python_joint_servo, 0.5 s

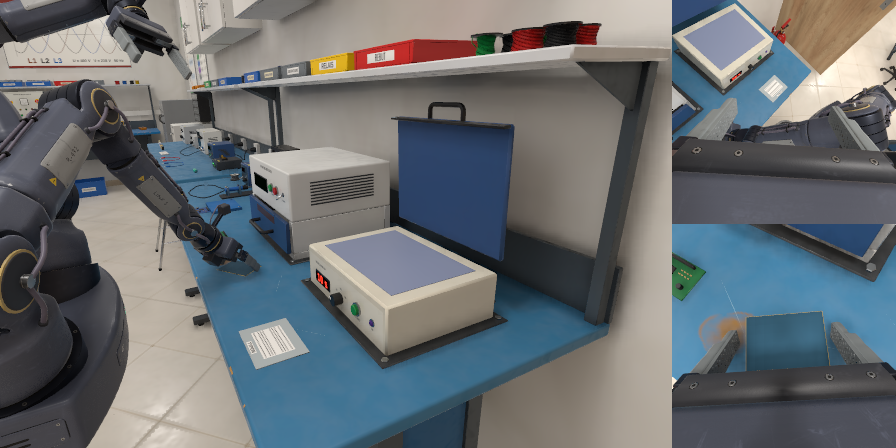R joints -69 82 -23 83 56 -6 150, 443 289 816, 55 40 -74, 59 -81 0, 110. L joints -23 -18 -16 89 17 88 138, 325 201 1314, 28 -68 -68, -79 -57 24, 110. Torso joints 525. Camera 255 -719 1254, 41 85 -32, 89 -45 -3
right.servo_j([-1.210, 1.424, -0.405, 1.449, 0.983, -0.109, 2.624])
right.gripper.move(0.110)
left.servo_j([-0.404, -0.306, -0.277, 1.555, 0.292, 1.529, 2.405])
left.gripper.move(0.110)
torso.move(0.525)

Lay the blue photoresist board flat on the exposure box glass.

right.servo_j([-1.213, 1.433, -0.410, 1.445, 0.987, -0.108, 2.623])
right.gripper.move(0.103)
left.servo_j([-0.403, -0.306, -0.279, 1.554, 0.293, 1.530, 2.404])
